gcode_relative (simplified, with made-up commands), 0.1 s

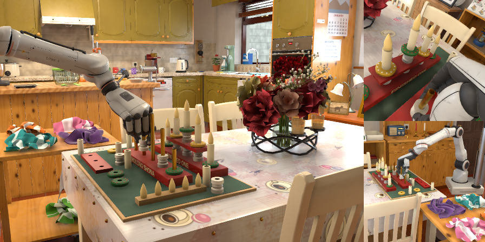R 661 302 863, 15 21 -97, 74 -67 -3, 13, tips 21 42 176, 22 89 178, 9 63 89, -15 61 80, -31 59 72. Camera 695 -863 1136, 8 98 -18, 100 -9 -1

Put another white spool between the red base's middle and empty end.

G91 G1 X0.1 Y-0.2 Z-4.5 A0.0 B0.0 C0.0 S0.0
